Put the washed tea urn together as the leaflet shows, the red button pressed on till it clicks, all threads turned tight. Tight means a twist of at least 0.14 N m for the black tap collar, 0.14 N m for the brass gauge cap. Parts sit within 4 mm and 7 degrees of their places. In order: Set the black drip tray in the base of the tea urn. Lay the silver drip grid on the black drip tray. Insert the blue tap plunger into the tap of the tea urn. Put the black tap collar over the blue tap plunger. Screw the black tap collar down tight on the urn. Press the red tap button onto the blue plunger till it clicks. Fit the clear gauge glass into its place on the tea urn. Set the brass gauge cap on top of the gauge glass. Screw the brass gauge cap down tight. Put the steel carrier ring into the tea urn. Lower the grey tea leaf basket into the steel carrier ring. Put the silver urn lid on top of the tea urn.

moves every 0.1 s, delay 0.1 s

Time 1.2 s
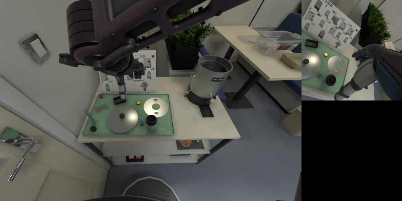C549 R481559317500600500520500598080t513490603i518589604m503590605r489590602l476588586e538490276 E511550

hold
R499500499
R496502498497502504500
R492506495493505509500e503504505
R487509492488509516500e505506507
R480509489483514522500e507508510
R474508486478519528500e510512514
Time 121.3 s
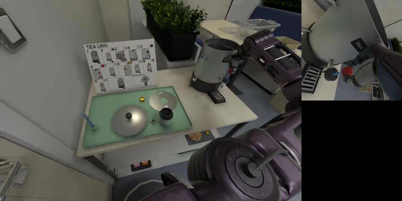C547 R603582377526596498513499599008t512525605i513554605m506537552r491535547l482535543e598553290 E463548

R500505499500500503500
R500505499
R500505500
R499504500
R499504500
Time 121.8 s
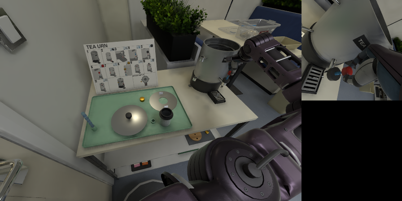C547 R603584377524597498513499599008t512525605i513554605m506537552r491535547l482535543e598554290 E463548

R498503499
R499503499
R499503500
R499503500
R498503500
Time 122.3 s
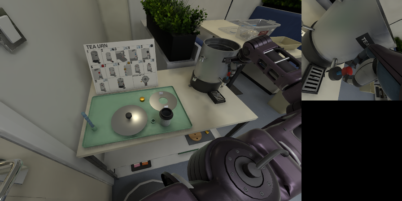C547 R603586377524597498513499599008t512525605i513554605m506537552r491535547l482535543e598554289 E463548

R498503499
R499499500
hold
hold
hold
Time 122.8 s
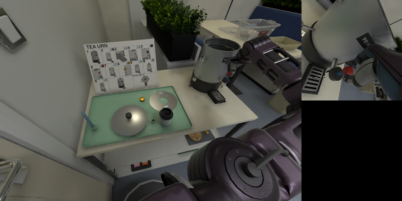C547 R603586377524597498513499599008t512525604i513555605m506537552r491535547l482535543e598554289 E463548

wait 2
R499497499
R499495500
R499494500
R498495500
R499496500t502509497r500501500
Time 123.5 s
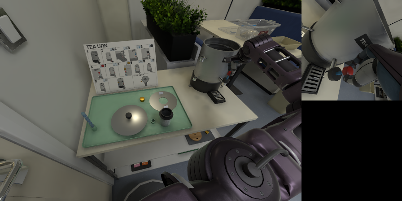C547 R603585377524597498513499599008t512525604i513555605m506537552r491535547l482535543e598553290 E463548

hold
hold
hold
R499500499499500500500
R498500499497500500500
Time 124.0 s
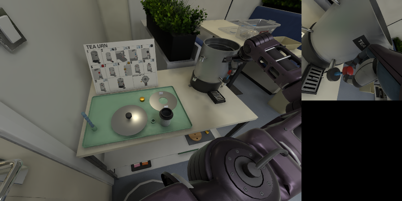C547 R603584378524597498513499599008t513525604i513555605m506537552r492536547l482535543e598553290 E463548

R498500500494500500500
R498500500492500500500
R498501500492500500500
R498501499495500500500
Re498491503
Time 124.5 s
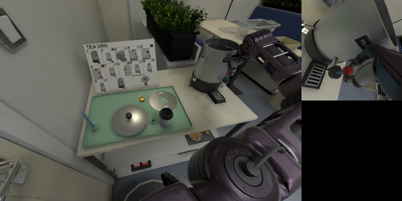C547 R603584377523596488513510599008t513525604i513555605m506537552r492536547l482535543e596552294 E463548

R499501499e499490500
R499502500e500490500
R499503500e500496501
R499503500500500500500
R499503499
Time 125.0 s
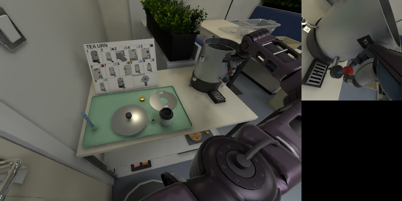C547 R603586377523596487513510599008t513525604i513555605m506537552r492536547l482535543e596549294 E463548

R499503499
R499503499
R499503500
R499503500
R498503500
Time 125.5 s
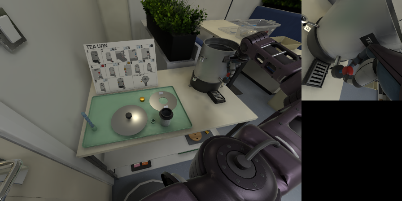C547 R603587377523596487513510599008t513525604i513555605m506537552r492536547l482535543e596550293 E463548

hold
R499501499
hold
hold
hold
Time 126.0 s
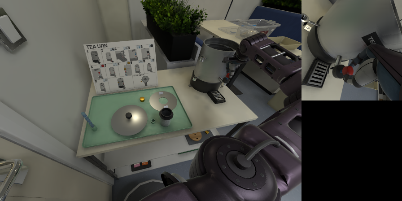C547 R603588377523596487513510599008t513525604i513555605m506537552r492536547l482535543e596550293 E463548

Rt501511497i502488497m500500501
Rt502520493i504480493r500500501l500500501
Rt503527488i505473487
Rt503528488i504473487
R498501500t505527488r500500499
R498502500t506524490i503477490m500500499l500500499
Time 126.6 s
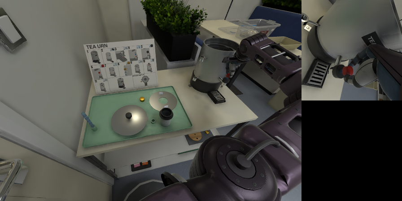C547 R603588377523596487513510599006t510526604i514553605m506538553r492536548l481535544e596550293 E463548

R499503499t506521492i503480492
R499504499t506524491i504478491
R499505499t506526489i503475489
R499506500t507527488i502473487
R500506500i505474488
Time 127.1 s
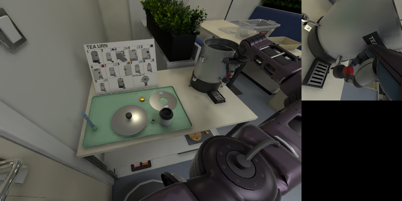C547 R603589377523596487513510599006t511526604i513553605m506537552r492536547l481535543e596550294 E463548

R499506500
hold
R499506499
hold
hold
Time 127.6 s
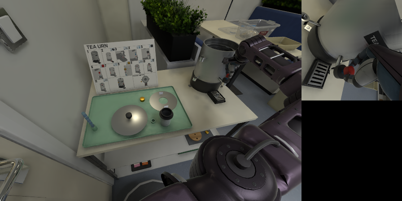C547 R603590377523596487513510599006t512527604i513553605m506537552r492536547l481535543e596550294 E463548

hold
R499500501500500500500
hold
hold
hold
hold
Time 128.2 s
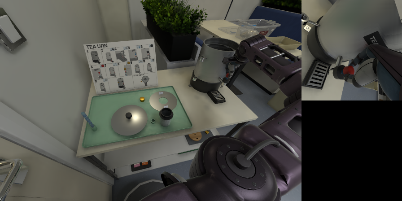C547 R603589378523596488513509599006t513526604i513553605m506537552r492536547l481535543e596550293 E463548

R499499500
hold
hold
hold
Rt504522491i504479491
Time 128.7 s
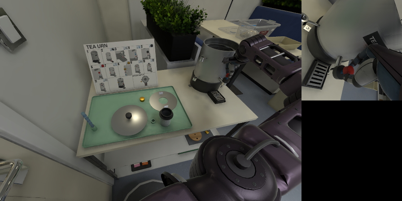C547 R603589378523596488513510599006t513526604i513553605m506537552r492536547l481535543e596550293 E463548

Rt501509498i501492498
Rt500499500i501501500
Rt499497500i500503500
Rt499496500i500504500
Rt499490500i500509500m500499504r500500501l500500501
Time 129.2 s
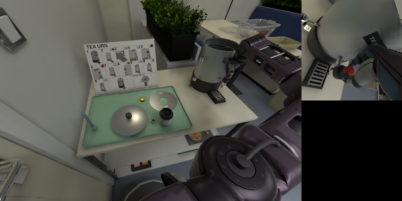C547 R603589377523596487513510599011t513523604i513556605m506537552r492536547l481535543e596550293 E463548

Rt500492500i500507500m500498506r500498505l501498504
Rt500495500i500504500m499499507r500499504l501499503
Rm499500505r500499506l501499504
Rm500501504
Rr500499504l500500502
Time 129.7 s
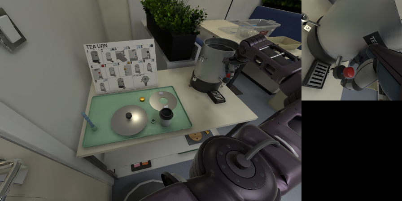C547 R603589377523596487513510599022t513515604i513563605m505536561r492534553l482534548e596550293 E463548

Rr500500502l500500501
Rr500500501l500500501
hold
R499496500l500500501
R499487500
R495480498
R489479496500499500500l501499501
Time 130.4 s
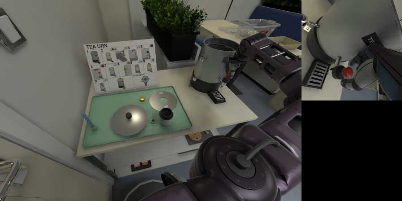C547 R603586378523596487513510599022t513515604i513563605m506537562r492534555l482534549e596549294 E463548

R479489493500497501500e501491496
R470507490501495501500e504489491
R464520488501495501500e504490490
R465523488501495502500e504497491
R470521490500496502500
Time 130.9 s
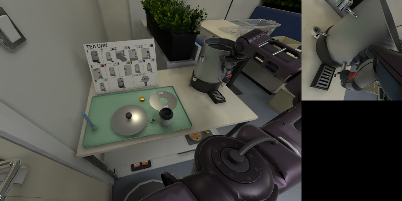C547 R590587374523597490507509599022t513515604i513563605m506537562r492534555l483533550e597545290 E463548

R476516492501497502500
R483511494500498501500
R491505497
hold
R499500500
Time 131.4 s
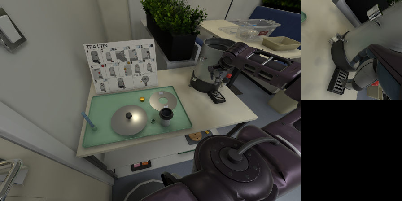C547 R582593371522597491503508600022t513515604i513563605m506537562r492534555l483533550e598546289 E463548

hold
hold
R499497499
R499494500e500494500
R499489500e500489500
R499484500e500484500
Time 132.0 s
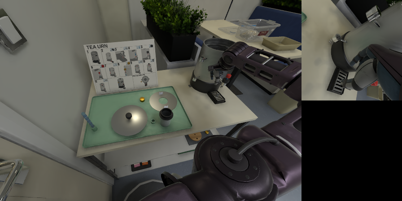C547 R582593371521597491503508600022t513515604i513563605m506537562r492534555l483533550e598546289 E463548

R499480499e500481500
R499476499e500478500
R499472500e500476500
R499471500e500476500
R498473500e500476500
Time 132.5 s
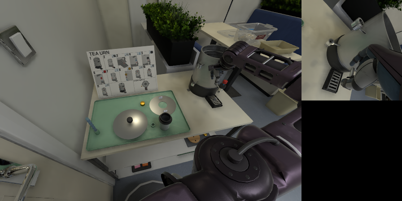C547 R582592371521597491503508600022t513515604i513563605m506537562r492534555l483533550e598546289 E463548

R498476500e500476500
R499476500e500476500
R499475499e500476500
R499475499e500476500
R499477499e500476500
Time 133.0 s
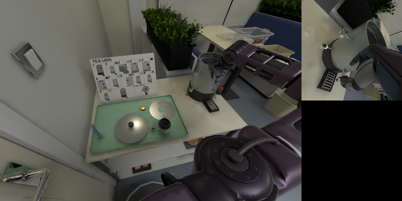C547 R582591371521597491503508600022t513515604i513563605m506537562r492534555l483533550e598547289 E463548

R499477500e500476500
R499475500e500475500
R498474500e500475500
R498474500e500475500
R499475500e500475500
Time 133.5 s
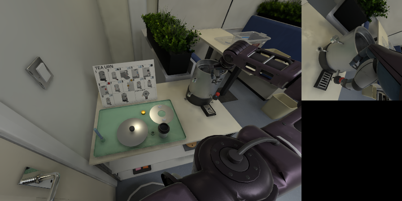C547 R582592371521597491503508600022t513515604i513563605m506537562r492534555l483533550e598546289 E463548

R499474500e500475500
R499474499e500475500
R498475499e500476500
R499477499e500476500
R499477500e500477500
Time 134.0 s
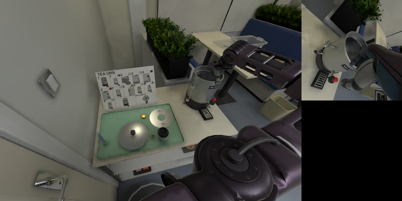C547 R582592371521597491503508600022t513515604i513563605m506537562r492534555l483533550e598546289 E463548

R499476500e500477500
R498475500e500477500
R498476500e500476500
R499475500e500476500
R499477499e500476500
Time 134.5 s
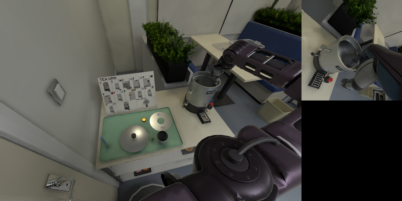C547 R582592371521597491503508600022t513515604i513563605m506537562r492534555l483533550e598546289 E463548

R499480499e500477500
R499484499e500479500
R499489500e500486500
R498494500e500493500
hold
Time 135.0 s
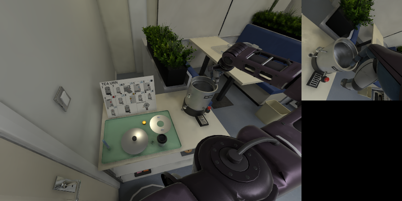C547 R582593371521597491503508600022t513515604i513563605m506537562r492534555l483533550e598546289 E463548

hold
hold
R490502496500498500500t500502500i500499500
R480506493501497501500t500504500i500497500
R468511489501496501500t501513498i501488498m500500498r500500498l500500498
R460513487501495502500t500504500i500496500m499500500r499500500l500500499
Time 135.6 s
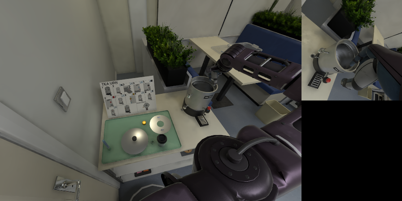C547 R577595369521597492500508600018t513518604i513561605m506537562r492534555l483533550e598546289 E463548

R453516485501493502500t499497501i499502501m500500501r500500501l500500501
R449518483501492502500t499494501i499506501r500500501l500500501
R446519482501492502500
R446519482501493503500
R447519482500493503500
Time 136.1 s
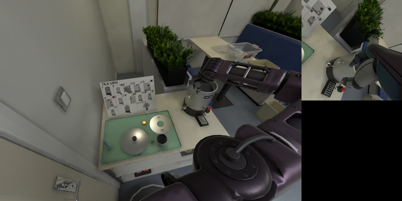C547 R553604362519598497488505599018t512518605i513561605m506537562r492534556l482533550e595547294 E463548

R447519482500492503500
R447519482501492502500
R447519482501492502500
R447519482501493503500
R447520482500492503500
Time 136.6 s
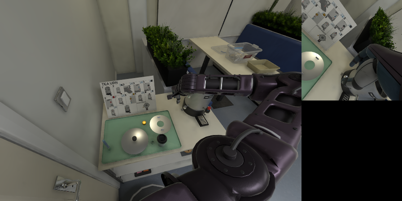C547 R528613353515599500475503597018t512518605i513561605m506537562r492534556l482533550e587553308 E463548

R447520482500492503500
R448519482500492502500
R447519482501493503500e464519529
R448519482501493503500
R447519482501492503500
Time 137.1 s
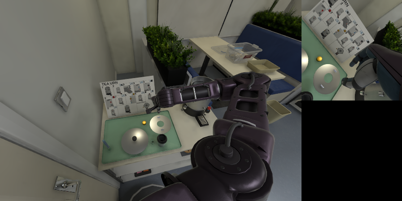C547 R502623345510599503463501593018t512518605i513561605m506537562r492534556l482533550e570563322 E463548

R448519482500492502500
R447519482500493503500
R448519482500493503500
R448519482500492503500e454521509
R447519482500492503500e453520506
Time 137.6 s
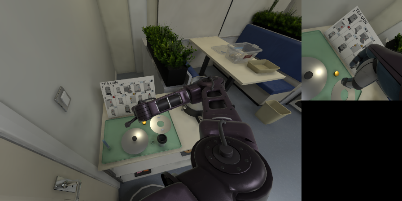C547 R476633336505600504451499587018t512518605i512561605m506537562r492534556l482533550e547575330 E463548

R447519482500493503500e453520502
R448519481500493503500e454520498
R449519481500492503500e455519495
R449519482500492503500e457518493
R451518483500493503500e459516491
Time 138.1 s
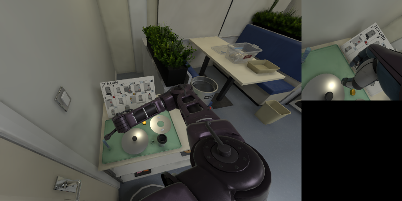C547 R450643328501600504440497580018t512518605i512561605m506537563r492534556l482533550e524584329 E463548

R456516485501494503500e464513489
R464516487501494502500
R473517489500496502500
R484517494500497501500
R492516497
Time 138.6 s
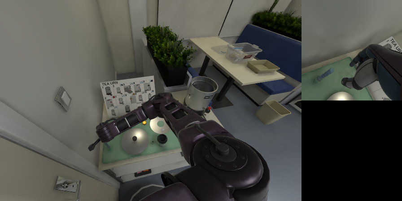C547 R432652322497600504433495575018t512518605i513561605m506537563r492534556l482533550e510590324 E463548

R498511498
hold
hold
hold
hold
hold
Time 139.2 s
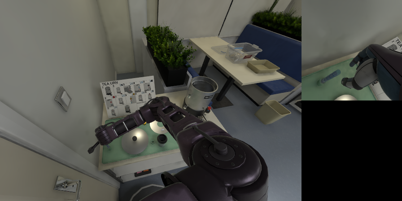C547 R431656321497600504433495574018t512518605i512561605m506537563r492534556l482533550e510592323 E463548

hold
R500500498
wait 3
R497507498
R494514498
R493518497
R494517498
R497515498
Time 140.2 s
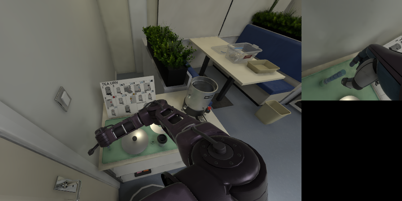C547 R429662321497600504433495574018t512518605i513561605m506537563r492534556l482533550e507595320 E463548

R499511499e497503497
R500506499
hold
hold
Rt500506500i500495500
hold
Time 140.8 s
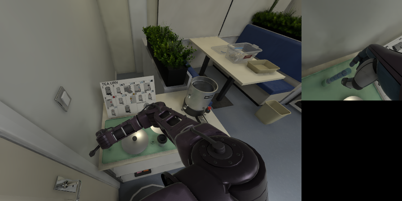C547 R428665321497600504433495574018t512518605i513561605m506537562r492534556l482533550e506596319 E463548

Rt500506500
Rt500505500i500495500
Rt500504500
Rt500505500i500495500
Rt500505500i501495500
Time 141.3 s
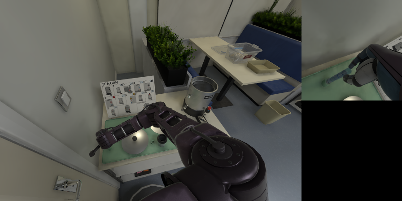C547 R428665321497600504433495574006t513527605i513553605m506537562r492534556l482533550e506596319 E463548

Rt500505500i501495500
Rt500503499i500497499
Rt501507497i501493497m500500498r500500498l500500498
Rt501509497i501491497m500500497
R500496498t501510497r500500497l501500498
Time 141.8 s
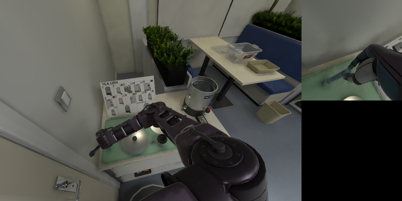C547 R428665321497600504433495574002t513529604i513551605m506537561r492534555l482533549e506596319 E463548

R501490498m500500497l501501498
R500484499i502491497r500500498
R500482499m500500497r500500498l500500498
R500482499
R500484499i501491497m500500497r500500498l500500498
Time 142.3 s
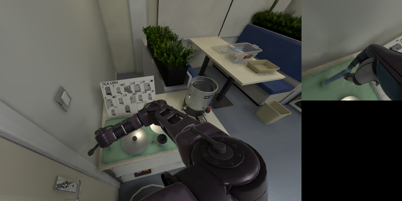C547 R429659321497600504433495574002t513529604i514551605m506537557r492534551l482533546e508594321 E463548

R499490499
Rm500500498r500500498l500501498
hold
Rm500501498r500501498
hold
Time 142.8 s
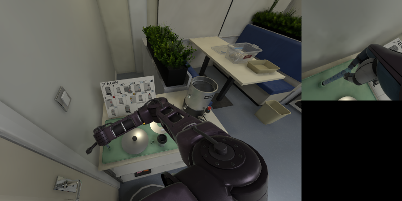C547 R429656321497600504433495574002t513529604i513551605m506538553r492534548l482534544e508593322 E463548

R501494499
R503486500
R511479504500503500500e510487511
R523477510500506500500
R535478517500509500500
R543479522500511500500
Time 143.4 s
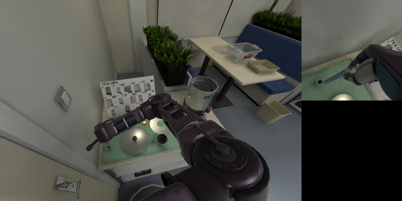C547 R435648324497600504437495577002t513529604i513551605m506538553r492534548l482534543e516587327 E463548

R547480524500513500500e541485511
R549481524500513499500e542483509
R548481524500513499500e542483506
R548481524500513499500e543483503
R548481524500513500500e543481501
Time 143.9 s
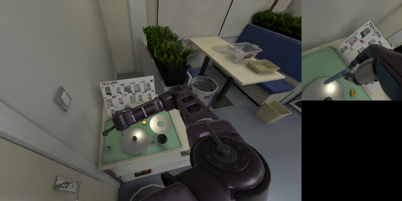C547 R458639336498600505455495589002t513529604i513551605m506538553r492534548l482534543e536580330 E463548

R549481524500513500500
R548481524500513500500
R549481524500513499500
R548481524500513499500
R548481524500513499500
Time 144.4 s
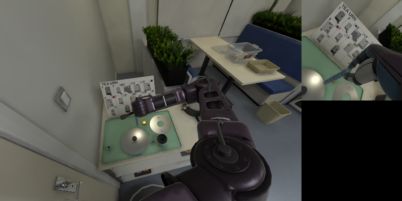C547 R483629348499600505476495597002t513529604i513551605m506538553r492534548l482534543e557570328 E463548

R548481524500513500500
R549480525500513500500
R548480524500513500500
R548480525500513499500
R548481525500513499500
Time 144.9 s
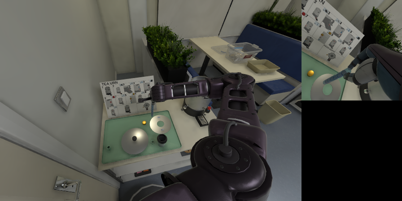C547 R507620361500600505498495600002t513529604i513551605m506538553r492534548l482534543e574561320 E463548

R547481524500513500500
R548481524500513500500
R547480524500513500500
R548480525500513499500
R548480525500513499500
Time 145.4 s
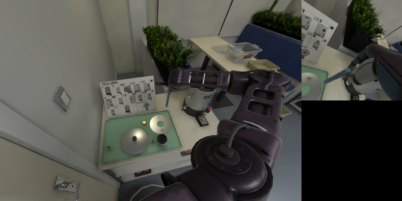C547 R531610373501600504520496598002t513529604i513551605m506538553r492534548l482534543e583554312 E463548

R548481525501513500500
R547481524501513500500
R546481523500512500500
R542482521500511499500
R538486519500510499500
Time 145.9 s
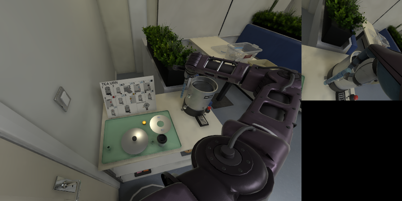C547 R555601386501600503540496592002t513529604i513551605m506538553r492534548l482534543e586551308 E463548

R533490517501509499500
R523498512501507500500
R512507506
R504511502500502499500
R500507500
